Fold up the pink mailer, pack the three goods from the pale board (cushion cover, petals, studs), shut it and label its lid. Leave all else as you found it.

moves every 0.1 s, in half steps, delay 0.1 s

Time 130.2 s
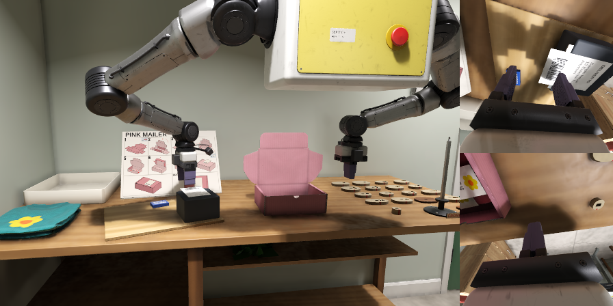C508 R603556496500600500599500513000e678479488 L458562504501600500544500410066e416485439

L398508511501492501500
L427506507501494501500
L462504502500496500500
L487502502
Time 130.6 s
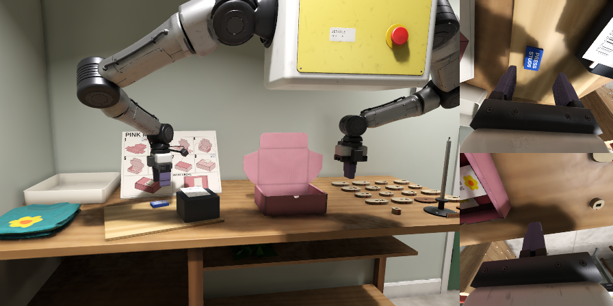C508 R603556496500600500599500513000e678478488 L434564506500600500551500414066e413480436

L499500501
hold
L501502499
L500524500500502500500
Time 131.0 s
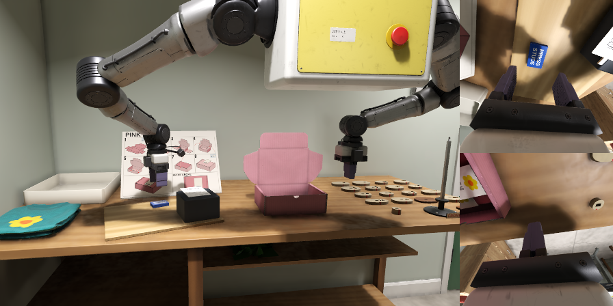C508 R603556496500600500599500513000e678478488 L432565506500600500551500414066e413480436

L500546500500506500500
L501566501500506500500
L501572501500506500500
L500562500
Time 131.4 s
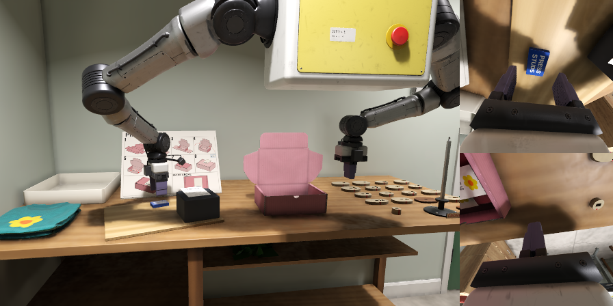C508 R603556496500600500599500513000e678478488 L432573506500600500549500413066e415485438

L500548500500502500497
L500530500
L500520500
hold
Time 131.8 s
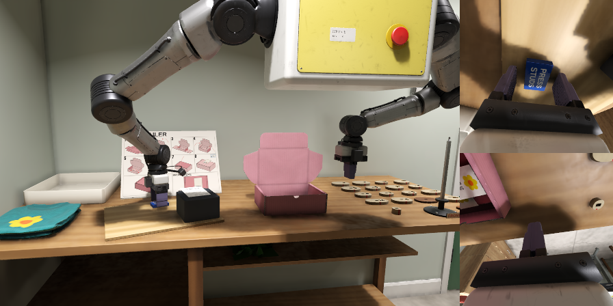C508 R603556496500600500599500513000e678478488 L432583506501600500547499412066e419491441

L500504500500500500497
L500500500
L500500500500500500497
hold
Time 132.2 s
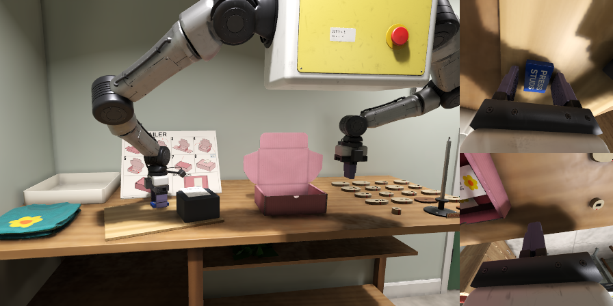C508 R603556496500600500599500513000e678478488 L432585506501600500547500412060e420491441

L500500500500500500497
hold
L500500500500500500497
hold
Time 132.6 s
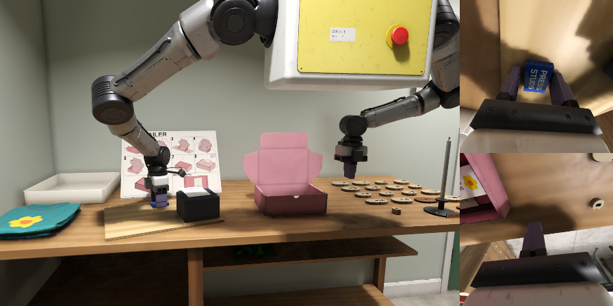C508 R603556496500600500599500513000e678478488 L432585506501600500547500412051e420491441

L500500500500500500497
hold
L500500500500500500497
hold
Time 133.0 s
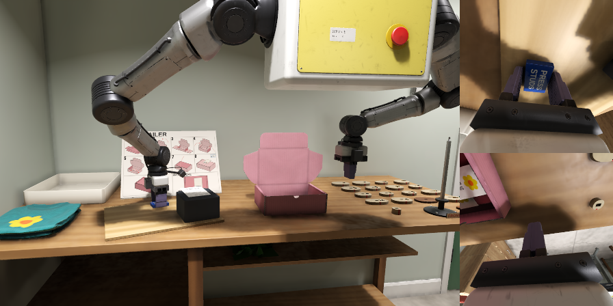C508 R603556496500600500599500513000e678478488 L432585506501600500547500412045e420491441

L500500500500500500497
hold
L500500500500500500497
hold
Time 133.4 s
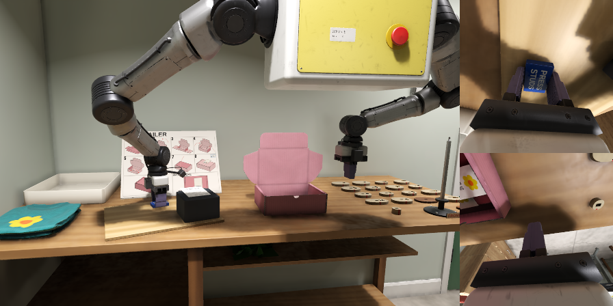C508 R603556496500600500599500513000e678478488 L432585506501600500547500412042e420491441

L500500500500500500497
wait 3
L500474500500502500500
L500446500500506500500
L503416500501510501500
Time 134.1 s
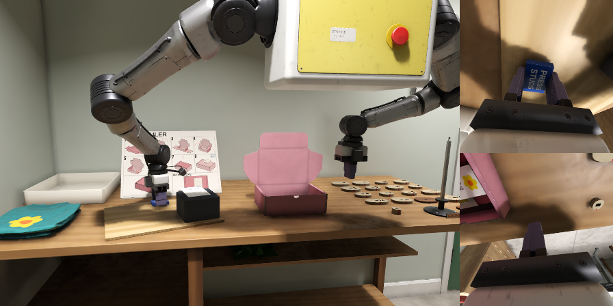C508 R603556496500600500599500513000e678478488 L432583506501600500547499412039e419490440

L511406500500512500500
L530420498500512500500
L548448496500512500500
L582474492500512500500
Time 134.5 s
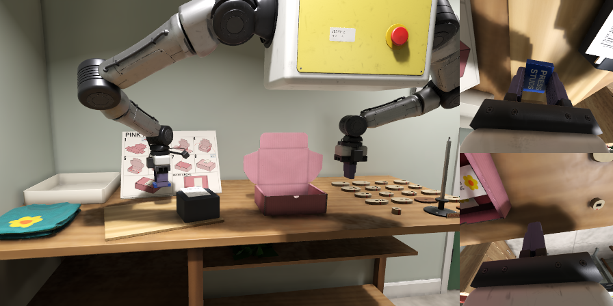C508 R603556496500600500599500513000e678478488 L436565506500600500539500408039e413482437

L607490489499514499500e510512521
L624498489499514499500
L627500489500514500500
L627500489500514500500
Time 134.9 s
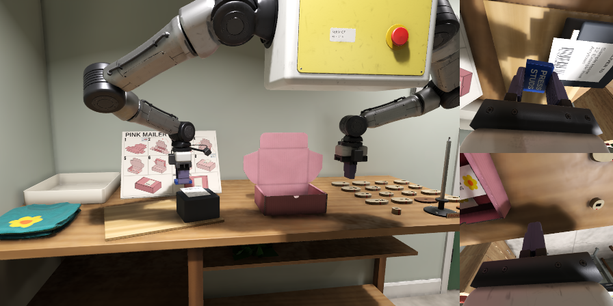C508 R603556496500600500599500513000e678479488 L458562504500600500530500405039e415483440

L626502487500514500500
L627500489499514499500
L627500489499516499500
L627500494500514500500
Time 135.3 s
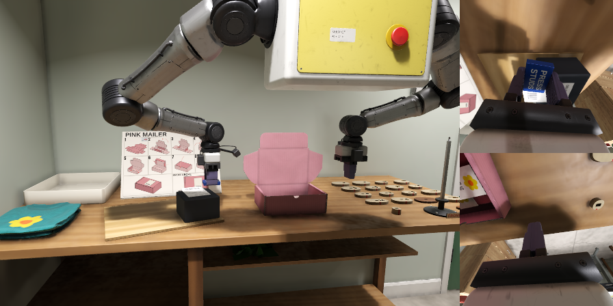C508 R603556496500600500599500513000e678479488 L484562501500600500520500402039e423493448

L627500500500512500500
L626500510
L625500520e589540566
L625500525
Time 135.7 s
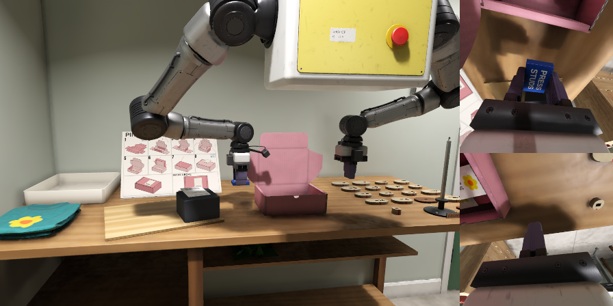C508 R603556496500600500599500513000e678479488 L510562501500600500513500401039e438503459

L622500528
L611506526
L595514522
L568528515
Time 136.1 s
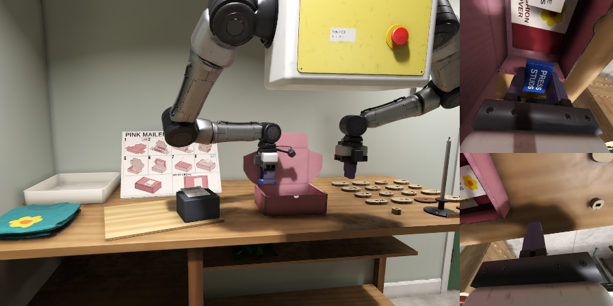C508 R603556496500600500599500513000e678479488 L532563506500600500514500401039e458510471

L541540509
L518558504
L507566501
L503560500
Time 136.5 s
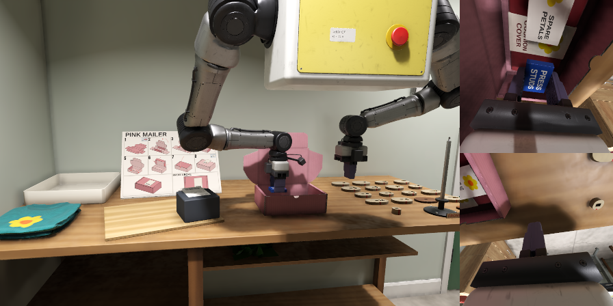C508 R603556496500600500599500513000e678479488 L542573508500600500513500401039e469514473

L500544500
L499530501
L499518501500500500517
L500510500
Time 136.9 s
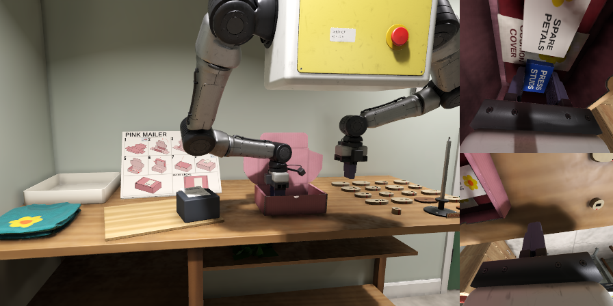C508 R603556496500600500599500513000e678479488 L542582508500600500513500401039e472516471

hold
hold
hold
hold
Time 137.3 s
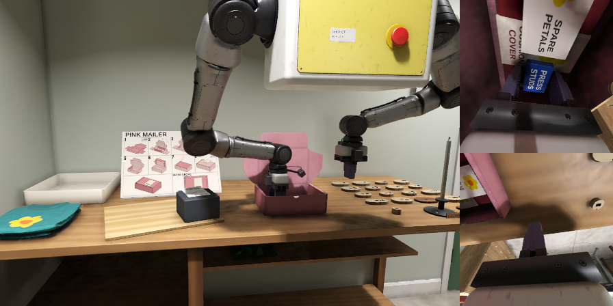C508 R603556496500600500599500513000e678479488 L542582508500600500513500401055e472517470

hold
hold
L500474500
L500446500
L499418501
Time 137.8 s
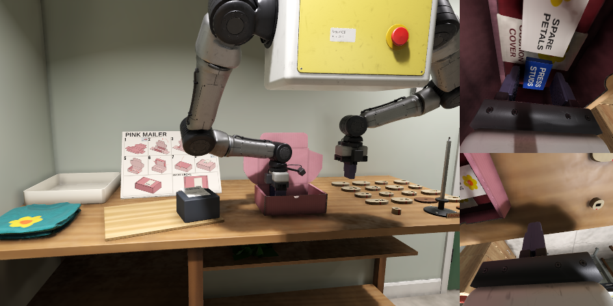C508 R603556496500600500599500513000e678479488 L542579508500600500513500401056e472516471

R497498503500498500500 L496408499
R489482506502488504500 L491426495501500496500e468476511
R476462510504474507500 L481454491501500487474
R459436517507458510500 L464478480504500473500
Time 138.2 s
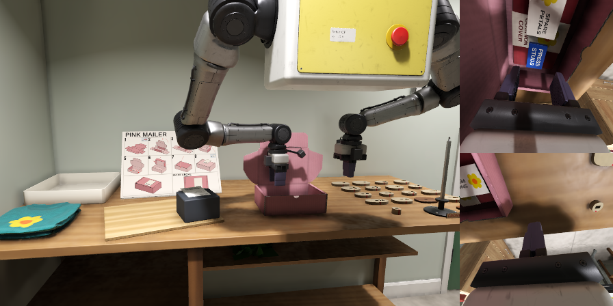C508 R602553497498600501598501519000e678478488 L541563507502600501513500401056e467512473

R447418521509446514500 L450488469505500457500
R438410524510440515500 L435492460507502449500
R440410525510440515530e481450537 L437494462507500449500
R441410527509438514500 L455500471506500459500
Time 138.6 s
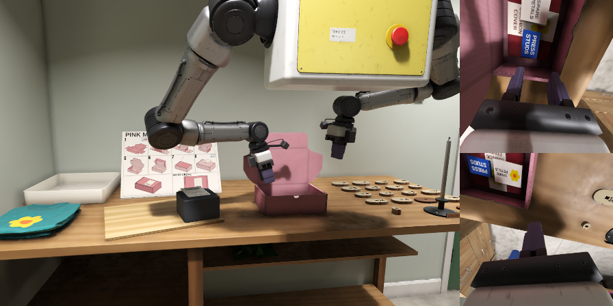C508 R593539501489599505587507550000e676471493 L532560502527596503513500401043e448510461

R443414528509438514500 L478506485504500473500
R441424535510438515500 L496518490504500479500
R436438544510440515500 L501530490504500476500
R429456554510440515500 L501540490502500480500
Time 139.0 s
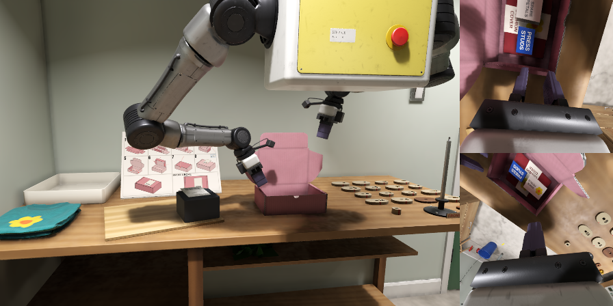C508 R579520508476597504551509585000e671462501 L526562498551586507513500401030e437508449

R426472563510438515500 L503542494501500490500
R427486574510438515500 L503534497
R430492577510440515500 L503522500
R439496564509450514500e445500528 L500510500500500500500
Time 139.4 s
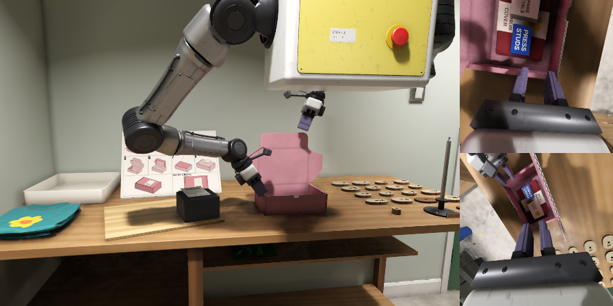C508 R566515520466594499515507599015e661458508 L526569496557582507513500401030e437511445

R456498546507464510500
R479500525504480504500
R495502509
hold
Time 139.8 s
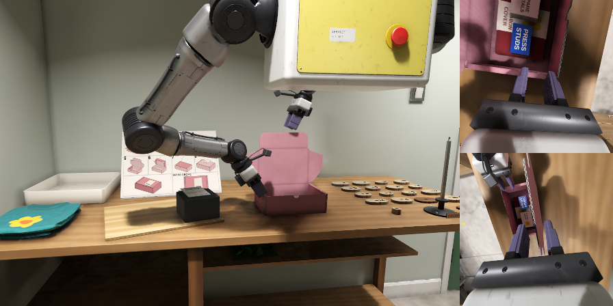C508 R556514530461592493487502599030e653459513 L526570496557582507513500401030e437511445

hold
R494514497497500500500
R487530496494500500500
R480544495
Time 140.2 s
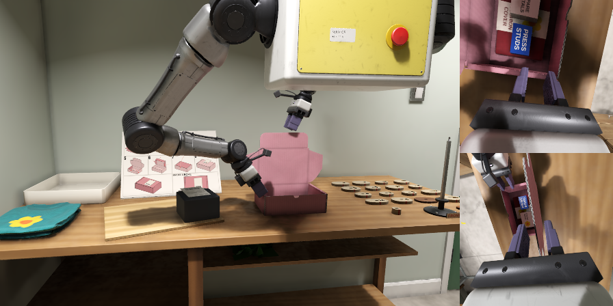C508 R556516530461592492487503599030e652459513 L526570496557582507513500401030e437511445

R480548495
R481544493
R486534495500500500470 L500504500
R493520499
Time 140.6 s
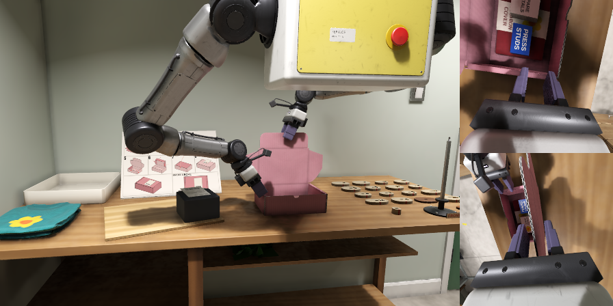C508 R552525529461591490487505599030e648465514 L526570496557582507513500401030e437511445

hold
R500500500
hold
hold
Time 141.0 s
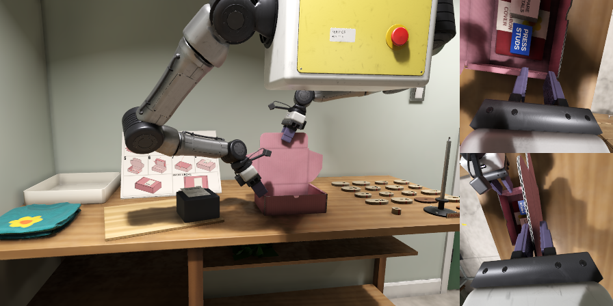C508 R551527528461591490487505599012e646467514 L526570496557582507513500401030e437511445

hold
hold
R501500499503500500500
R503500497513500501500
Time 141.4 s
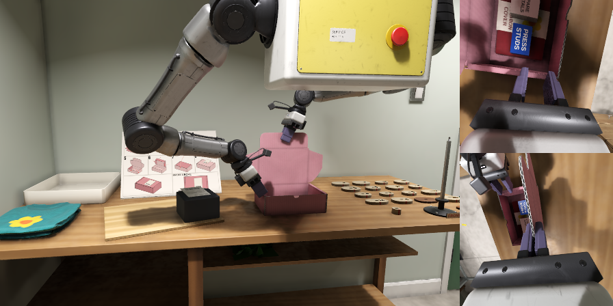C508 R551527529461591490487505599003e646467514 L526570496557582507513500401030e437511445

R503500494526500502500
R504504490545500505500
R504504487561498508500
R504508484570498508500
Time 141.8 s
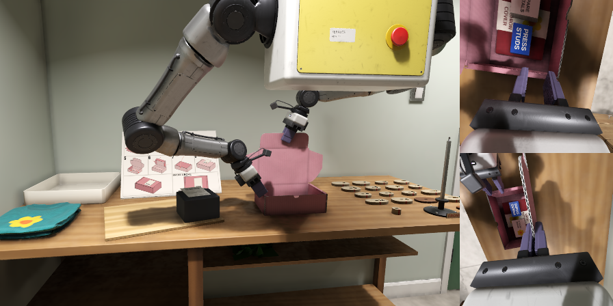C508 R551527527458590512488481597003e649467513 L526570497557582507513500401030e437511445

R501510487571500510500 L501502499500500500500
R500512489574502510500
R500514492574500510500e506578464
R498516493575500511500e501580462
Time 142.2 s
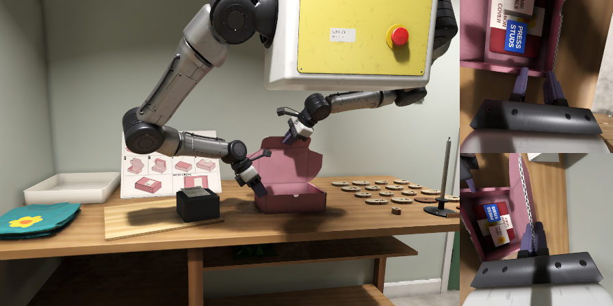C508 R552528524452570553490436576003e653477507 L526571496557582507513500401030e437511445

R500518497577502510500e496582458
R499518499578502511500e492582454
R499520501578502511500e486572456
R499520504578502511500e477564464
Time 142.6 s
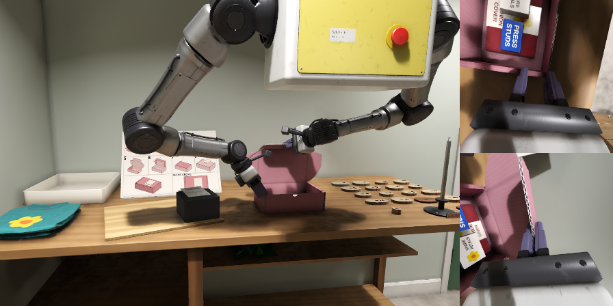C508 R552532523448530580496405532003e654493499 L526571496557582507513500401030e437511445

R497520506574502510500e471552472
R497518506565502510500e466542481
R497510506544502506500
hold
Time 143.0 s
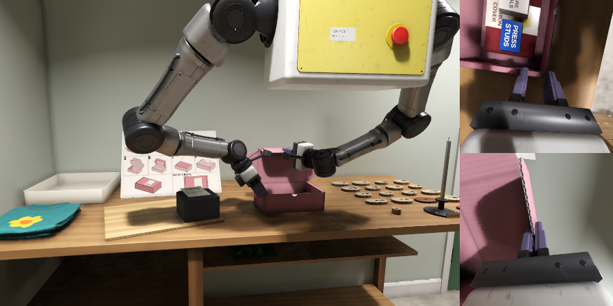C508 R552535524448489585502401488003e649504493 L526571496557582507513500401030e437511445

R500494497482502496500
R503486489447502491500
R504480482429502490500e534462516
R504480482426500490500e525454526
